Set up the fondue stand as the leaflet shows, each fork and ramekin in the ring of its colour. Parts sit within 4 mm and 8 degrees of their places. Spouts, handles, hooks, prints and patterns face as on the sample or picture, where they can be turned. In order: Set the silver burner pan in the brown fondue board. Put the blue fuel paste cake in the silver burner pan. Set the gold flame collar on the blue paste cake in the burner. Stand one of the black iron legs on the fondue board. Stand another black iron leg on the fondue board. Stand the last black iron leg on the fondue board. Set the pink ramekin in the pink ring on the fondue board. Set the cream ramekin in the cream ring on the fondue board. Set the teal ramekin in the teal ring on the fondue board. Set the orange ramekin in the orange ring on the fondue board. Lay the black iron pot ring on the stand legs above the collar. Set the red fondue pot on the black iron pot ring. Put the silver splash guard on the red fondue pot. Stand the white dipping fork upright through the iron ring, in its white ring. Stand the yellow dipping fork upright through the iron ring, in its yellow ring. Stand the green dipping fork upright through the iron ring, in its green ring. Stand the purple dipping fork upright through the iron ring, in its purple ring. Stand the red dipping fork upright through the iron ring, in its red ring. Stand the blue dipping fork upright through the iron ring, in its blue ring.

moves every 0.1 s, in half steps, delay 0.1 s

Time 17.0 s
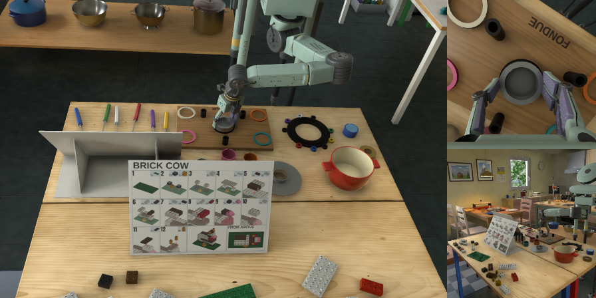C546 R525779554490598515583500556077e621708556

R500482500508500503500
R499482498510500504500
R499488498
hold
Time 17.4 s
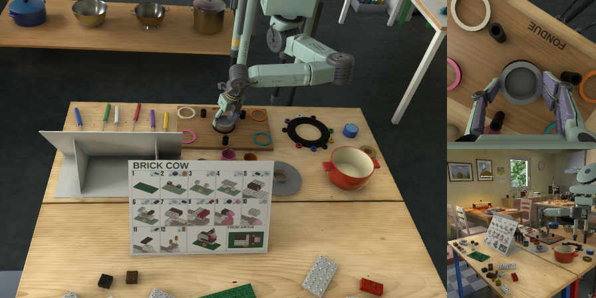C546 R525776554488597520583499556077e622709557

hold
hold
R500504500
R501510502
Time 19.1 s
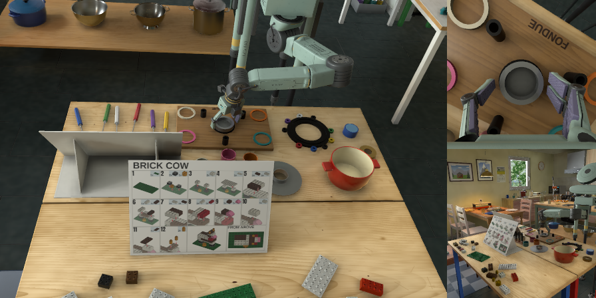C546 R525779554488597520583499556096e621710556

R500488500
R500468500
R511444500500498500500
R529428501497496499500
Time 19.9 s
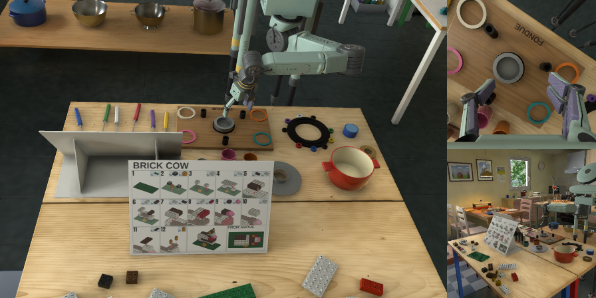C546 R542762555490598516580499560096e635701567

R615494506498496496500
R615498506496494495500
R613500507496494495500e573502591
R618498507498494494500
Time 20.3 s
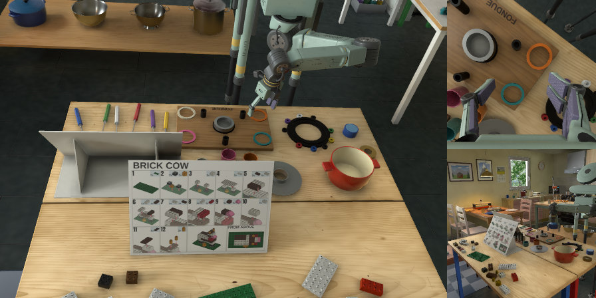C546 R562760556491599513578499562096e649703580

R618498507498494494500
R613498507496494495500
R615500506496494495500
R618498507
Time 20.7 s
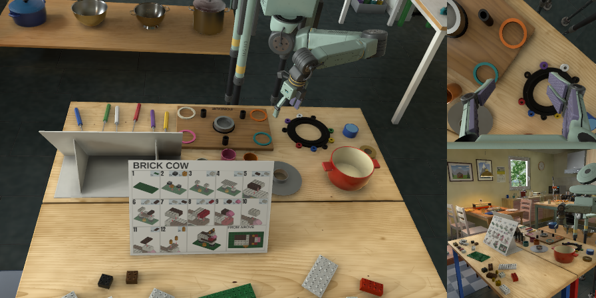C546 R587760557493599510575499566096e663705601

R613498507498496496500
R615498506496494495500
R615498506496494495500e516508589
R615498506496494495500e510510580
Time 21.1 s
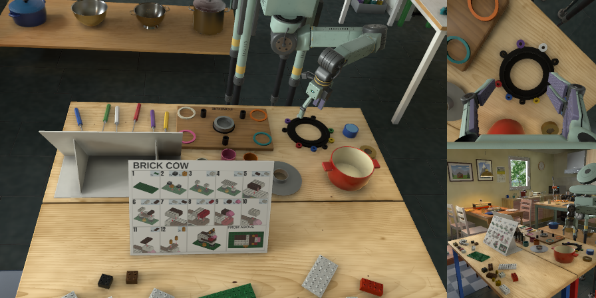C546 R614759559495600507573499569096e671710626

R613498507496494495500e504508572
R614498504496494495500e497480575
R613502505496494495500e493476566
R615508506496494495500
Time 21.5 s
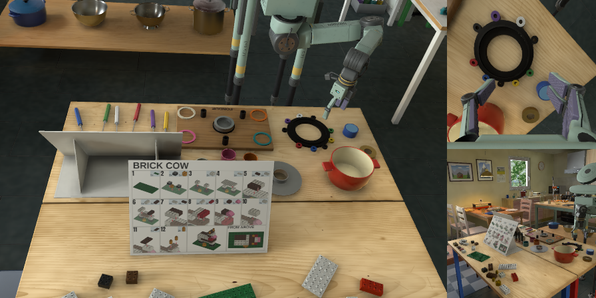C546 R637759560497600504570499572096e671709642

R604524506496494495500
R588544504496494495500
R562558502496494495500
R532560499
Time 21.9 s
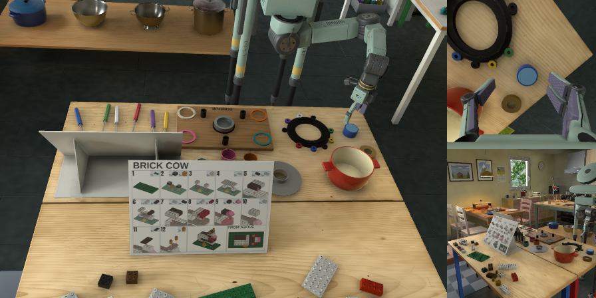C546 R655765561499600501567500574096e671713648

R513548499
R501524497
hold
hold
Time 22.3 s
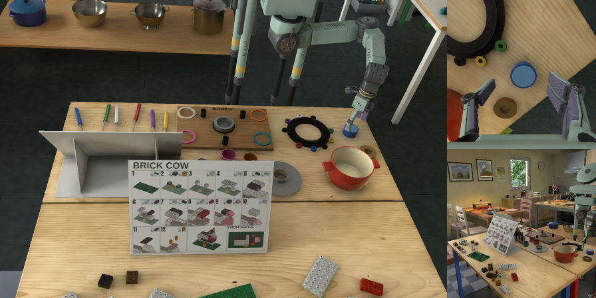C546 R657773561500600501566500575096e671718650

hold
R500510506497498499480
R500518511
R499524509
R501524502
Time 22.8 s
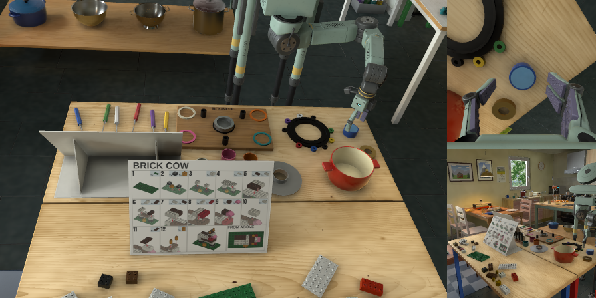C546 R657775562500600500565500576091e671719652

R501526502
R501524502
R500516500
hold
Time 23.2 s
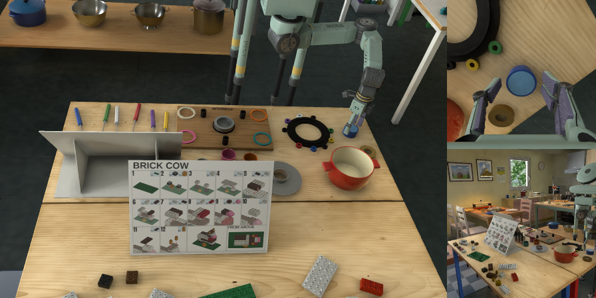C546 R658781563500600500565500576076e671722652

hold
hold
R500500500500500500478
hold
hold
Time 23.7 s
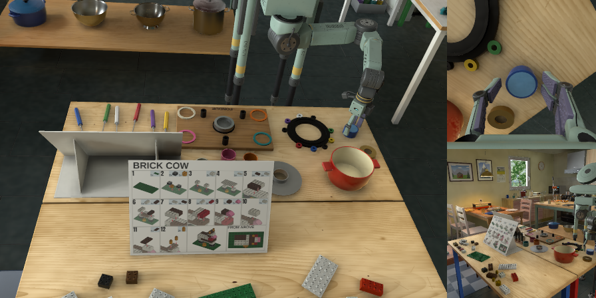C546 R657781562500600499565500576072e671722652

hold
hold
hold
R500490500
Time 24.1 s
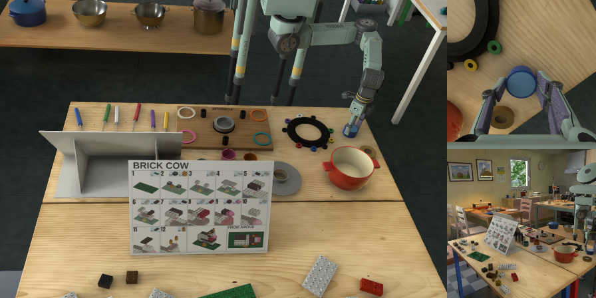C546 R657781562500600499565500576057e671722652

R498474501
R489454500
R475438497
R451438497
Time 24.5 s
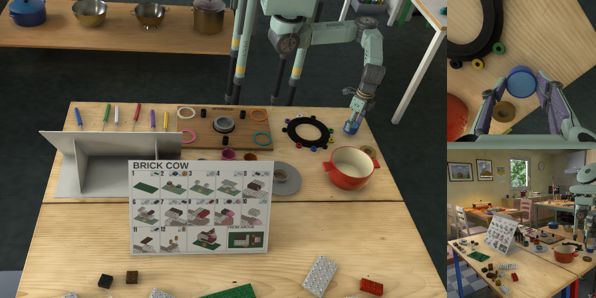C546 R656774563500600499565500576057e671719652

R424448495
R404462494
R393474493
R393484493
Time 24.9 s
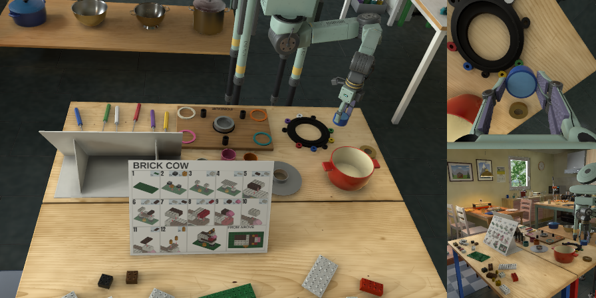C546 R640764561501600499565500576057e671712647

R391490494
R391490494
R391490494
R388490492
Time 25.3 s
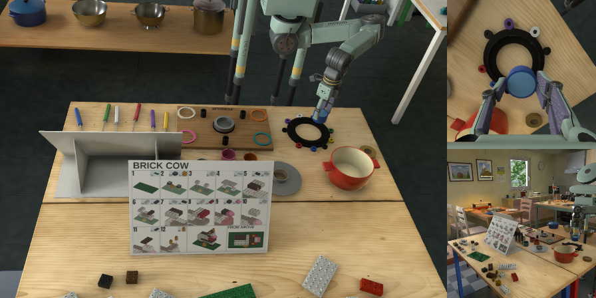C546 R617762560501600499565500576057e671707635

R388492492
R390492492
R388490492
R388490492
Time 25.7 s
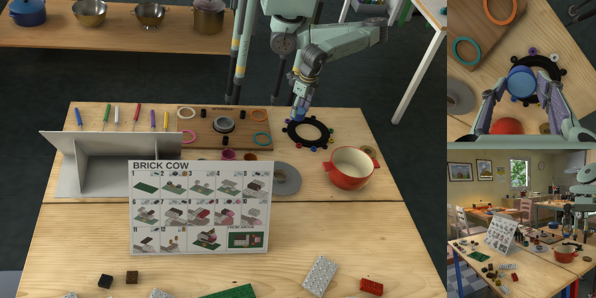C546 R594760559501600500565500576057e667700617

R390490492e454494391
R390490492e447500390
R390490492e440510388
R391490494501502502500e431510392
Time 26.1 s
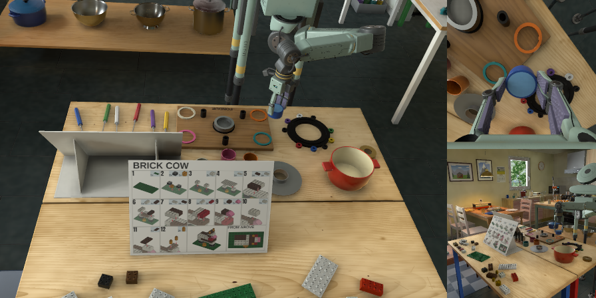C546 R571758557501600500565500576057e657697594

R391490494e420500403
R390490492e412490413
R388490492e409510412
R391500494e403516419
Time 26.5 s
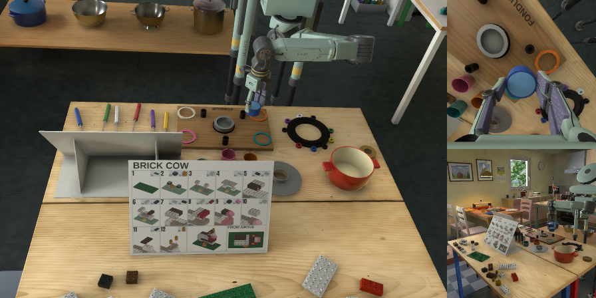C546 R549756556501600500566499575057e640696573

R397514493
R411530494
R435546495
R462554497
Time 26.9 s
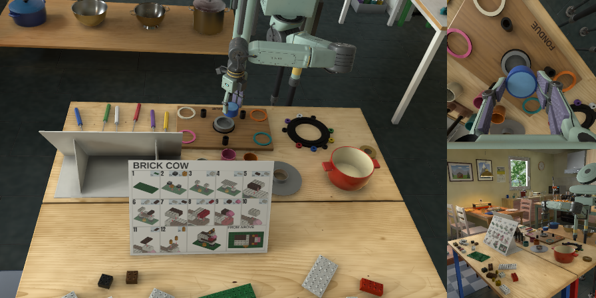C546 R527762555501600500566499575057e617699557

R484550498
R496536500
hold
R500504500
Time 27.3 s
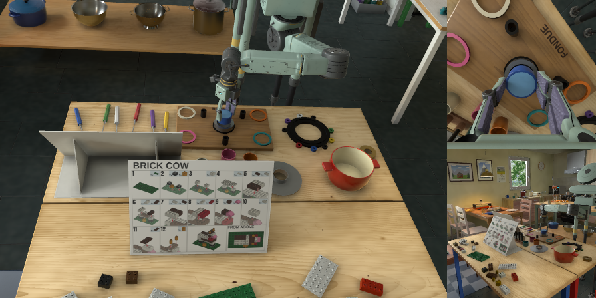C546 R525769555500600500566500575057e615702555

hold
hold
R502506499
R502510499500498500500
R502514499
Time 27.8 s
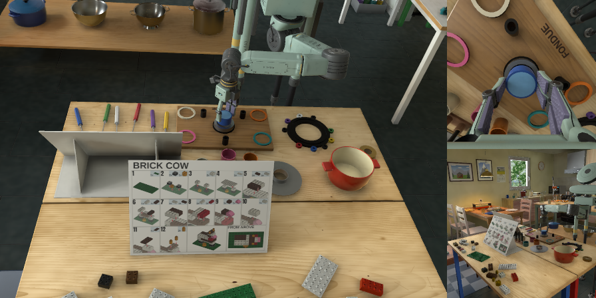C546 R525770554500600500566500575057e615703555

R502514499
R502516499
R500516500
R500516500
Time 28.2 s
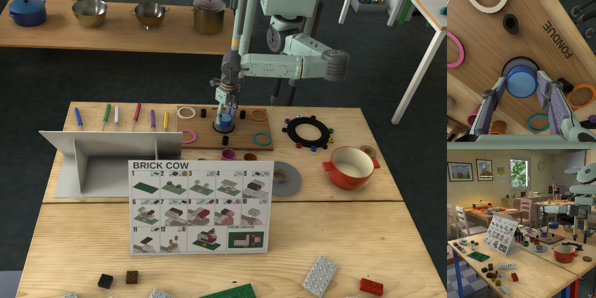C546 R525773554500600500565500576057e615704555

R500514500
R500508500
hold
hold
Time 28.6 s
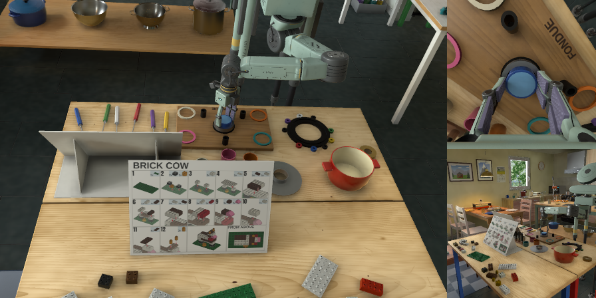C546 R525776554500600500565500576057e615705555

R500502500500500500527
hold
hold
hold
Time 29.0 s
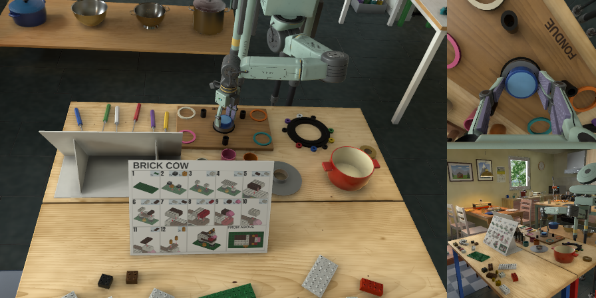C546 R525776554500600500565500576067e615705555

hold
hold
R500488500
R500468500
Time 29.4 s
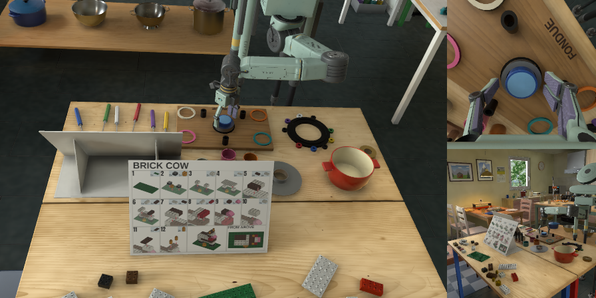C546 R525776554500600500565500576084e615705555

R508446499
R523432497
R549434493
R576448490
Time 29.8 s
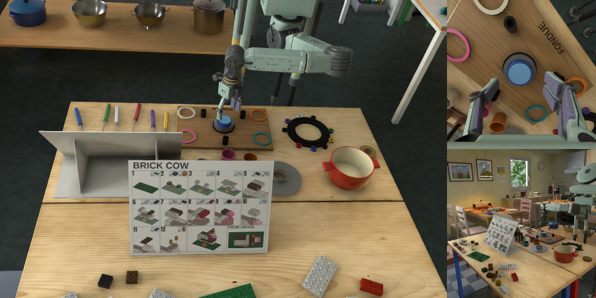C546 R530763554500600500565500576084e620700559

R596468486
R607486486
R607500486
R610504484
